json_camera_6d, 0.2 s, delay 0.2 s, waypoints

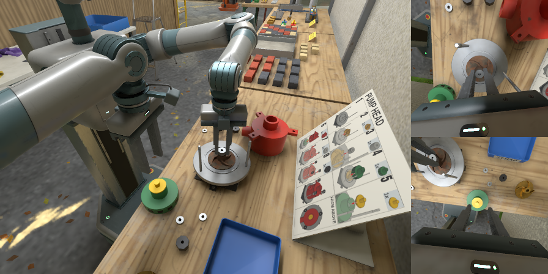R -138 58 523, 2 74 67, -36 63 -69, 50. L 55 42 680, 2 74 67, 100 2 -5, 24. Base. Camera 586, -2 -75 -67
{"right": {"position": [-0.138, 0.058, 0.523], "rotation": [0.934, 0.222, -0.281, -0.357, 0.631, -0.689], "gripper": 0.050}, "left": {"position": [0.055, 0.042, 0.680], "rotation": [0.048, -0.669, 0.741, 0.999, 0.015, -0.051], "gripper": 0.024}, "base": [0.000, 0.000, 0.000]}

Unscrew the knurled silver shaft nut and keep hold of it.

{"right": {"position": [-0.138, 0.058, 0.523], "rotation": [0.935, 0.218, -0.281, -0.355, 0.625, -0.696], "gripper": 0.050}, "left": {"position": [0.054, 0.044, 0.679], "rotation": [-0.555, -0.543, 0.630, 0.831, -0.388, 0.398], "gripper": 0.000}, "base": [0.000, 0.000, -0.001]}
